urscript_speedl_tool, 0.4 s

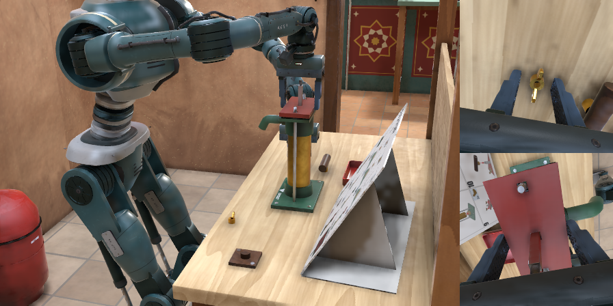R 164 423 1398, 0 100 0, -95 0 31, 74. L 188 668 1604, 0 100 0, 95 0 -30, 40. Base. Camera 681, -1 37 93, 100 3 0

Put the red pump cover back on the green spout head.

speedl(in_tool([0.000, 0.002, 0.009, 0.00, 0.00, 0.00]), a=5) # right
rq_move(108) # right
speedl(in_tool([0.000, 0.000, 0.000, 0.00, 0.00, 0.00]), a=5) # left
rq_move(163) # left
set_base([0.000, 0.000, 0.000])
